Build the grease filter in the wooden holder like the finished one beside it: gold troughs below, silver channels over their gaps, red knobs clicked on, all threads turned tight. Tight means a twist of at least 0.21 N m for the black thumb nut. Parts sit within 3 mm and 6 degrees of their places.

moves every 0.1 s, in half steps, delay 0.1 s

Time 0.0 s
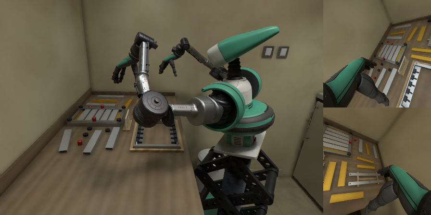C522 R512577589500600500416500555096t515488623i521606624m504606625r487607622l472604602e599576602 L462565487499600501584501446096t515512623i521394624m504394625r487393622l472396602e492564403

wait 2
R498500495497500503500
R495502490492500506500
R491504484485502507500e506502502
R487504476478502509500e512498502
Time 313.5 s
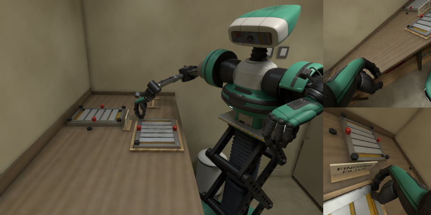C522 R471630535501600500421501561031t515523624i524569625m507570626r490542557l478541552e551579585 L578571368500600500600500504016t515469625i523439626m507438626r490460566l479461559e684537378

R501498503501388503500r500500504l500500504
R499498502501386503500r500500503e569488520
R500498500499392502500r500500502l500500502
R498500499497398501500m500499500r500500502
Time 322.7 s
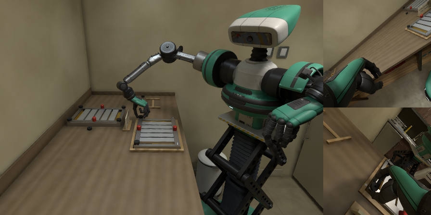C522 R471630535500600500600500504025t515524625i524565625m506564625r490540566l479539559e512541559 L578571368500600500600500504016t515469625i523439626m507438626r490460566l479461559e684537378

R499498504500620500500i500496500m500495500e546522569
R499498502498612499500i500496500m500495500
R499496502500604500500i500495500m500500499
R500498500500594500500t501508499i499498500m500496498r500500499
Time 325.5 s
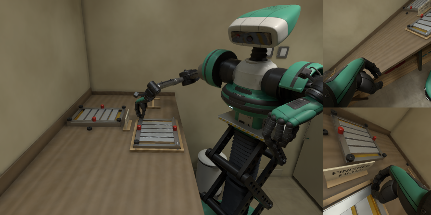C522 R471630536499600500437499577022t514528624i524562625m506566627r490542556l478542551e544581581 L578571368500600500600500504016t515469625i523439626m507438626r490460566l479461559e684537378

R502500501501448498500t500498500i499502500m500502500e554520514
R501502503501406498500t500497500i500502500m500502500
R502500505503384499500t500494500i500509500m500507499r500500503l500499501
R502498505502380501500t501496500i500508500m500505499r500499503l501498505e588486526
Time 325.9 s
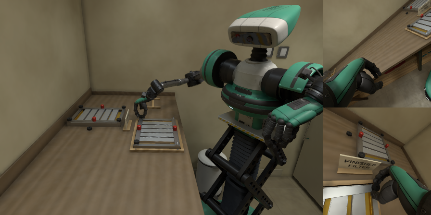C522 R472630536501600500403501524031t514523624i523568626m506571626r490541557l478541551e559584585 L578571368500600500600500504016t515469625i523439626m507438626r490460566l479461559e684538378

R501498503501384503500i500506500m500503499r500499507l500498504
R499500502499390502500l501498504
R497500501499394502500m500499499l500499504
R497500501499398502500r500500502l501499504
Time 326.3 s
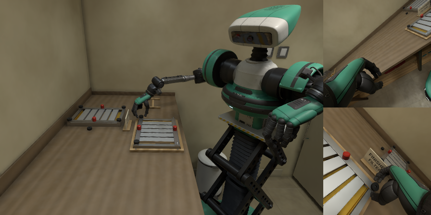C522 R472631536501600501410501457034t515522624i523571626m506572626r490540563l478539556e566578589 L578571368500600500600500504016t515469625i523439626m507438626r490460566l479461559e684537378

R497500501499400502500r500500502e467494497
R500500500498398499500r500500502
R499498497498392499500r500500502l500500501
R499500497500384500500
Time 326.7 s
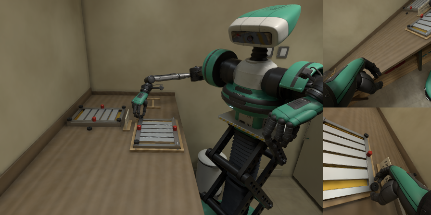C522 R472631536500600500461500408034t515522624i523571626m506571625r490540565l479539559e556576588 L578571368500600500600500504016t515469625i523439626m507438626r490460566l479461559e684537378

R499500497500382500500
R501500498500390500500e389414472
R500500500500400500500
R501500503500402500500
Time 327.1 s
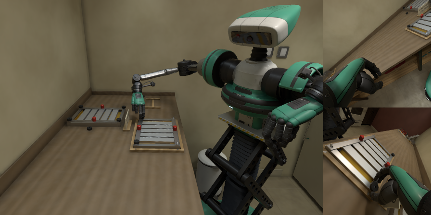C522 R472631536500600500538500408034t515522624i523571626m506571625r490540566l478539560e534560582 L578571368500600500600500504016t515469625i523439626m507438626r490460566l479461559e684538378

R499496504500398500500
R500500500500392500500
R502502494500384500500
R501500496500380500500
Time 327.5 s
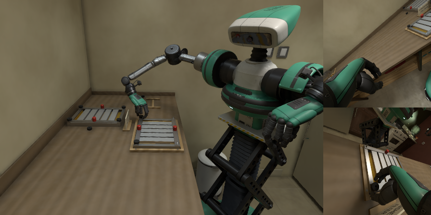C522 R472630537500600500595500470034t515522624i523571626m506571625r490540566l478539560e516542564 L578571368500600500600500504016t515469625i523439626m507438626r490460566l479461559e684538378

R501500498500380500500
R500500500500394500500
R500498500500436500500
hold
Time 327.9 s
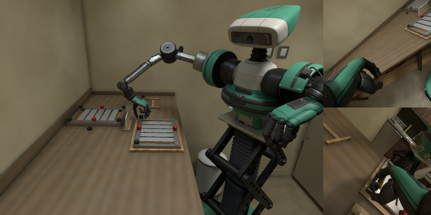C522 R472630536500600500596500529034t515522624i523571626m506571625r490540566l478539560e511539556 L578571368500600500600500504016t515469625i523439626m507438626r490460566l479461559e684538378

hold
hold
R500500500500502500500t500503500i500496500m500497500
R500500500500504500500t500504500i500495500m500496500
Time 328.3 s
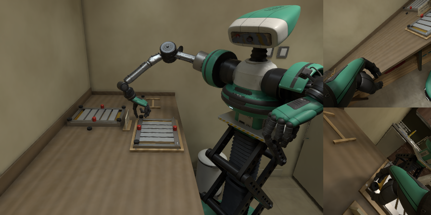C522 R472630536500600500596500529033t515523624i523571626m506571625r490540566l478539560e511539556 L578571368500600500600500504016t515469625i523439626m507438626r490460566l479461559e684538378

R500500500500506500500t500504500i500494500m500496500
R500500500500514500500t500504500i500494500m500496500
R500500500500550500500t500504500i500494500m500496500e505504510
R500500500500588500500i500499499m500496500
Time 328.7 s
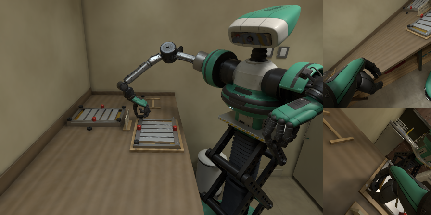C522 R472630536500600500599500513024t515527624i524565626m506566625r490540566l478539560e511540557 L578571368500600500600500504016t515469625i523439626m507438626r490460566l479461559e684537378

R500498500500608500500t500499500i500500499m500496500
R499500502498612499500m500496500
R499498502498614499500t501502500m500501500
R501496504500612500500t501509498i499496499m500498499r500500499l500500499
